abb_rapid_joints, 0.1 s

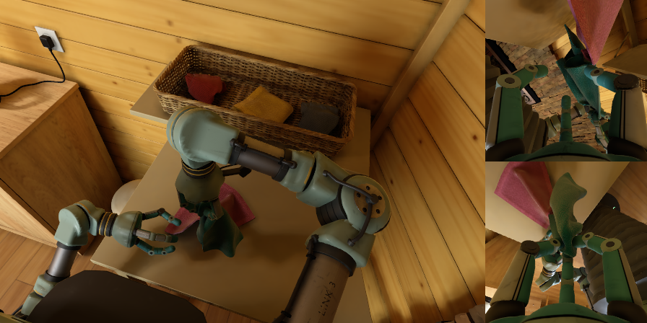R joints 95 19 -75 112 149 -131 -39, 400 -38 308, 0 0 -100, -100 -3 0, 5, tips 0 -8 145, 14 9 141, -3 6 146. L joints 0 9 3 121 114 -102 -115, 375 45 138, 21 -96 -21, 98 21 0, 63, tips 0 40 147, 34 -20 147, -34 -20 147. Torso joints 348. Base. Camera 118 -174 874, 60 13 -79, 29 -95 7
T_ROB_R: MoveAbsJ [95.4,18.9,-74.6,112.4,149.0,-130.7,-38.5], vmax, fine, tool0;
T_ROB_R: g_MoveTo 5.2;
T_ROB_R: Set_thumb [0.0,-8.4,144.6];
T_ROB_R: Set_index [14.0,9.2,140.6];
T_ROB_R: Set_middle [-3.5,5.7,146.4];
T_ROB_L: MoveAbsJ [0.0,8.7,3.3,120.9,114.0,-101.7,-115.3], vmax, fine, tool0;
T_ROB_L: g_MoveTo 63.3;
T_ROB_L: Set_thumb [0.0,39.8,146.8];
T_ROB_L: Set_index [34.5,-19.6,146.9];
T_ROB_L: Set_middle [-34.2,-19.6,146.8];
Set_torso [348.3];
Set_base [0.0,0.0,0.0];

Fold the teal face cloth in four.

T_ROB_R: MoveAbsJ [95.5,18.9,-74.6,112.4,149.1,-130.8,-38.6], vmax, fine, tool0;
T_ROB_R: g_MoveTo 32.8;
T_ROB_R: Set_thumb [0.0,21.8,121.8];
T_ROB_R: Set_index [-10.8,-6.4,121.6];
T_ROB_R: Set_middle [33.9,-19.7,103.0];
T_ROB_L: MoveAbsJ [1.1,10.7,5.0,119.3,117.2,-102.6,-115.4], vmax, fine, tool0;
T_ROB_L: g_MoveTo 63.5;
T_ROB_L: Set_thumb [0.0,40.0,146.7];
T_ROB_L: Set_index [34.8,-19.6,146.8];
T_ROB_L: Set_middle [-34.6,-20.0,146.8];
Set_base [0.2,0.0,0.0];
